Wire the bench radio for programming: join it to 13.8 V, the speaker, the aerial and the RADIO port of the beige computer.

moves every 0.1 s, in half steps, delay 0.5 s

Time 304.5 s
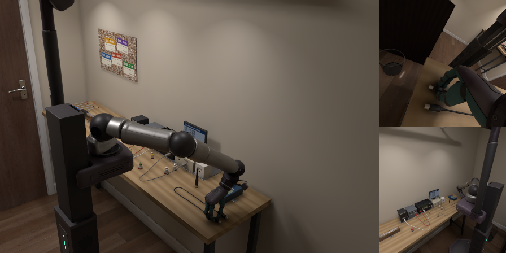C524 R538741554503599489412498452015t515533625i524561626m507564626r490540566l479539559e498643535

Rt503526490i497487495m499490495l501500497
Rr500500497l501500497
Rt502524491r500500497l501501497
Rr500500497l500500498
Rr500500497l500500498
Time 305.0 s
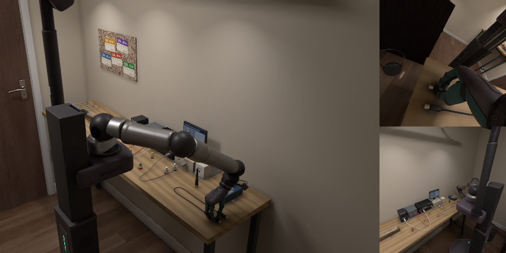C524 R538741554503599489412498452009t515535625i524558626m506560625r490540566l479539559e498643535

Rr500500497l500500498
hold
R497498501
R497494501r500501498l500501498
R495482502
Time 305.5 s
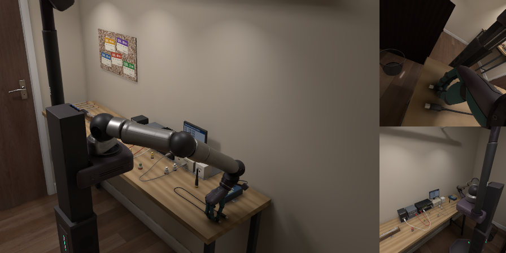C524 R538741554503599489412498452007t515537624i524558626m506559625r490540561l479539555e498643535

R494464503500498500500
R484442512500492500500i498486495r499501499l500501499
R472420525500480500500
R450412548498466499500
R428416567498450499500r500502499e488418498
R411432585497438496500e491426511
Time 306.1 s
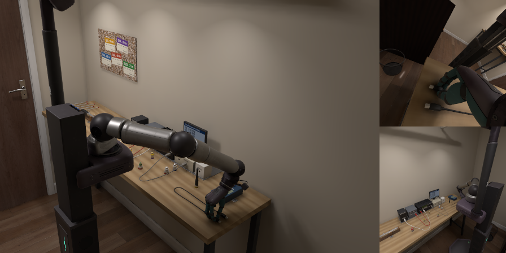C524 R538740554503599490412498452007t515537624i523558626m506559625r490541557l479540552e498642535

R405450596497430496500e499440527
R405468600497426494500e506452542
R408482602498424492500e512462560
R414494600497424489500e517476567
R417504598498424487500e520488578
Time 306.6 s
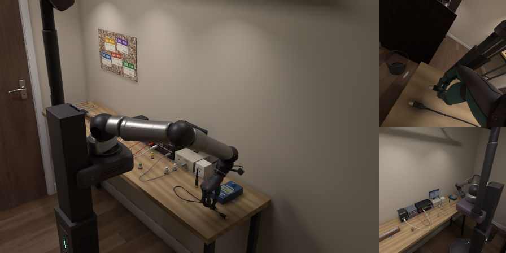C524 R532726560505599490421498439007t515536625i524558626m506560625r490542556l478541551e496629533

R422512601501424487500e522500588
R427516601502424485500e521506597
R433516607504426484500e519512605
R437516612506426485500e515516612
R445516609507430483500e511518607
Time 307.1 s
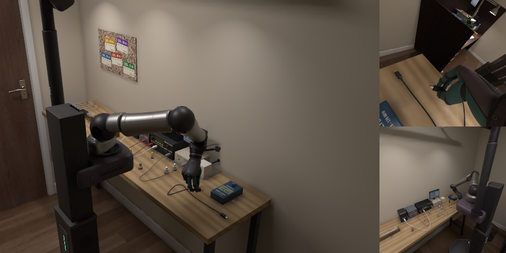C524 R514719580515599493461499408007t515536625i524558626m506560625r490543556l478541551e497619541

R454514602509436484500
R465512586510448487500
R476508567508462491500
R485506547506474494500
R491502527504484497500
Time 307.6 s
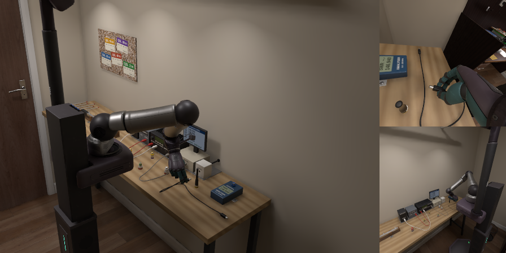C524 R500722602526596505513501401007t514536625i524558626m506560625r490543556l478541551e501620561

R495500513
R497498505501496498500
hold
hold
R499500497
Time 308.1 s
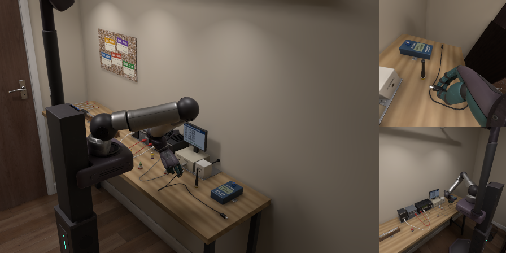C524 R494725619530593519546503411007t514536625i524558626m506560625r490543556l478541551e502623577

R499500497
hold
hold
hold
hold
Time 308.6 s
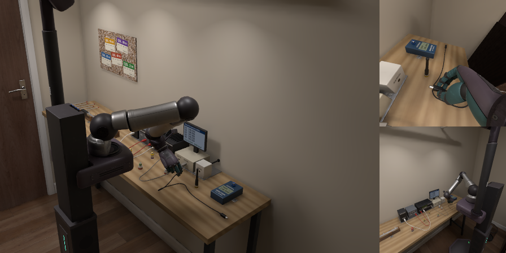C524 R493725622530593521550504413007t514536625i524558626m506560625r490543556l478541551e502623578

R499500497
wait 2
R510502503499500506500
R520504509499498513500
R537508516499496522500
R552512522501494531500e503500454
R564516529501494539500e505508446
R571518533501496544500e507518451
R571518533501496542500
R563520531502498538500
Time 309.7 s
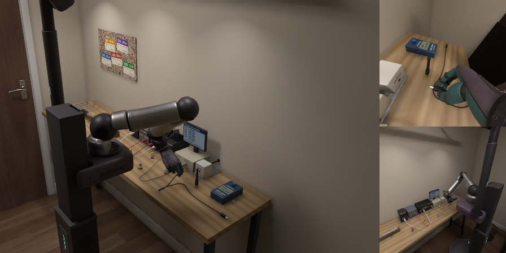C524 R495726622526594521550505414007t514536625i524558626m506560625r490543556l478541551e502623577

R550520526500498528500
R537520523502498517500
R524514518
R515508513501500503500
R512502511
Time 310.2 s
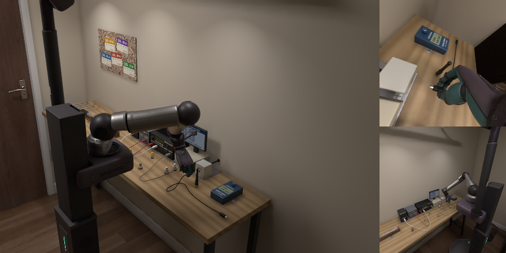C524 R507729628500598521549519415007t514536625i524558626m506560625r490543556l478541551e503624568

R512500511
R514500512
R514500512
R512498511
R509498512
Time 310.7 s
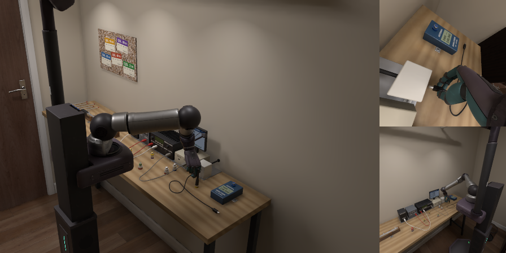C524 R514733633489597522548524416007t514536625i524558626m506560625r490543556l478541551e503629569

R507498508
hold
hold
hold
R502498508t504526489i497485495m500488495
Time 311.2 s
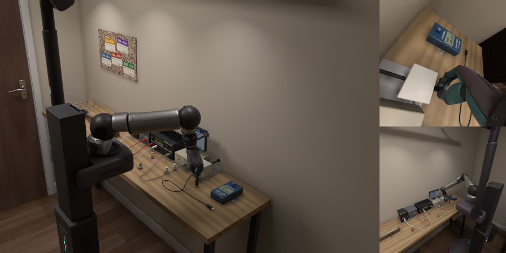C524 R516733635489597522548524415007t514537624i525558626m506560625r490543556l478541551e503630571

R506496515t505528487i496484494m500487494
R507496520t505529487
R511494522i496483493m499486494
R510494524
R510494524
R511494522
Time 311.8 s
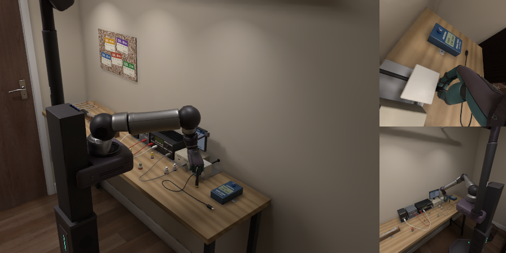C524 R517733636489597521547524415007t514537624i525558626m506560625r490543556l478541551e503630572

R512496523
R514498520
R515498518
hold
R515496518
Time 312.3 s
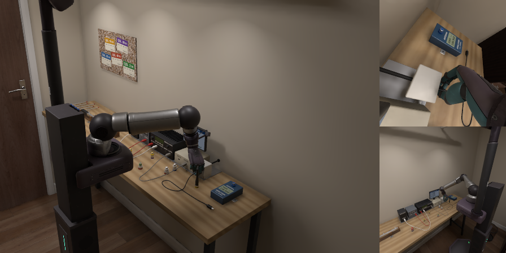C524 R518733638489597520547523415007t514539624i525560627m506561626r490543556l478541551e503631574

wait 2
R507496508
R498498499
R495498493e501498482
R493498492
hold
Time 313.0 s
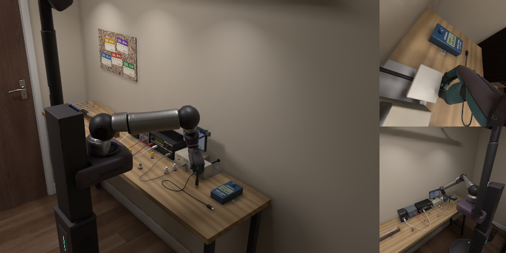C524 R518733638488597520546523415006t513539624i525560627m506561626r490543556l478541551e503631575

hold
Rt503525489i495483494m499487494
Rt502520492i496486495m499489495
Rt503523490i496484494m499488494
Rt503526489i496483493m499486494
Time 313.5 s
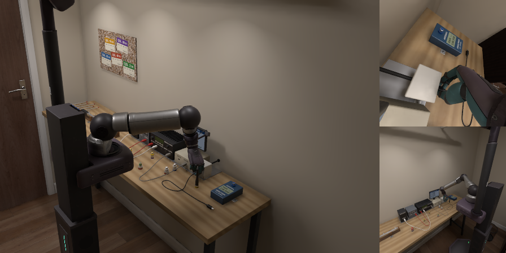C524 R518733637489597521547524415007t515538624i526559627m507561626r490543556l478541551e504631573

Rt503523490i496485494m499488494r500500501l500500501
Rt501510496i498494497m499496497r500499502l501498502
R496498495t500494499i499504498m499504499r500498505l501498505
Rt500489500i499508499m500507500r500498508l501498507
Rt500488500i500508499m500507500r500498507l500499506
Ri500506501m500505501
Rt500497500i500502500m500501500r500500502
